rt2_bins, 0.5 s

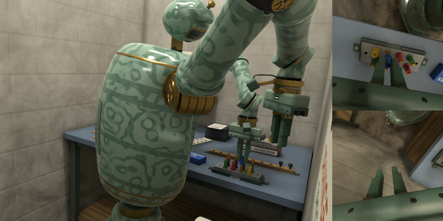R 313 -288 1030, -1 0 -100, -1 100 0, 19. L 375 -17 880, 1 0 -100, -74 67 -1, 12. Base. Camera -96 -852 1203, 20 96 -18, 98 -19 7

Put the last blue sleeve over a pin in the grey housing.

0 128 128 128 128 128 128 210 128 128 106 128 128 128 191 128 128 128
